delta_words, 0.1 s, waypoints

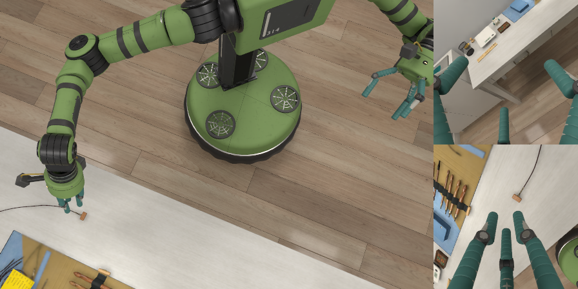R -368 973 97, -16 90 -40, -62 22 75, 25. L 386 791 286, -56 38 -74, -78 6 62, 102. Camera 1105, 1 97 25, 100 -1 0

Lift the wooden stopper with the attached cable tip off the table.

R down 42 tipaway 0 L down 42 tipaway 0
